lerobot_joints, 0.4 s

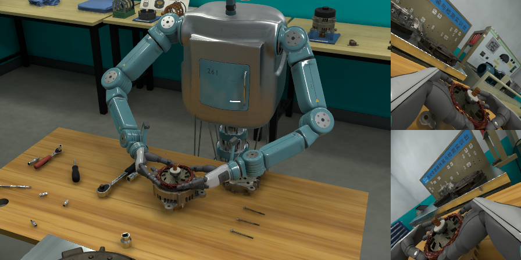R joints 53 37 -76 80 36 11 103, 572 -46 121, 6 98 -20, 100 -6 -1, 70, tips 11 -12 122, 12 101 124, 6 45 70. L joints 40 29 -54 80 128 -10 -4, 571 25 121, 6 -98 -20, -100 -7 1, 66, tips 12 9 123, 13 -100 125, 6 -43 75. Torso joints 288. Base. Camera 1671 512 958, -81 -33 -48, -38 93 -1
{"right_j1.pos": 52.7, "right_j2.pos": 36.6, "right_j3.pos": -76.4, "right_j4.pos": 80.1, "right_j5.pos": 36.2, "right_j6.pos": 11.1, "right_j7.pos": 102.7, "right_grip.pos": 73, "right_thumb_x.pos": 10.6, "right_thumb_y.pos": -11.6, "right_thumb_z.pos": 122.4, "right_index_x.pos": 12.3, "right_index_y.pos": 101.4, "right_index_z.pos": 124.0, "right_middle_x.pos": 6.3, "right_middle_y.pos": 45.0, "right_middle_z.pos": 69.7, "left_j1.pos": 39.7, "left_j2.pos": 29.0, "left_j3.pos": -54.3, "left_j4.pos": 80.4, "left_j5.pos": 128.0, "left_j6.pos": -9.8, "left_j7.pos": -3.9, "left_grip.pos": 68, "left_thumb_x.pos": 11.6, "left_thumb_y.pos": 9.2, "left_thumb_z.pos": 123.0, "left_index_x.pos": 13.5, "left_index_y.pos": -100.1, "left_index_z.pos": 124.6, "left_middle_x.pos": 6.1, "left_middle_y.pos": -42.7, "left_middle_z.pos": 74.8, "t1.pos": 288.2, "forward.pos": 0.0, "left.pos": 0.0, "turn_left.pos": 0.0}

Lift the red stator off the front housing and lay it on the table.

{"right_j1.pos": 52.1, "right_j2.pos": 35.1, "right_j3.pos": -74.3, "right_j4.pos": 82.5, "right_j5.pos": 36.3, "right_j6.pos": 9.1, "right_j7.pos": 101.3, "right_grip.pos": 57, "right_thumb_x.pos": 15.0, "right_thumb_y.pos": 2.8, "right_thumb_z.pos": 125.3, "right_index_x.pos": 14.8, "right_index_y.pos": 89.7, "right_index_z.pos": 126.6, "right_middle_x.pos": 6.1, "right_middle_y.pos": 43.9, "right_middle_z.pos": 70.7, "left_j1.pos": 41.2, "left_j2.pos": 27.9, "left_j3.pos": -56.7, "left_j4.pos": 82.4, "left_j5.pos": 127.6, "left_j6.pos": -7.3, "left_j7.pos": -2.3, "left_grip.pos": 53, "left_thumb_x.pos": 24.5, "left_thumb_y.pos": -17.4, "left_thumb_z.pos": 126.0, "left_index_x.pos": 19.5, "left_index_y.pos": -67.6, "left_index_z.pos": 125.5, "left_middle_x.pos": 6.1, "left_middle_y.pos": -44.8, "left_middle_z.pos": 78.3, "t1.pos": 289.3, "forward.pos": 0.1, "left.pos": 0.0, "turn_left.pos": 0.0}
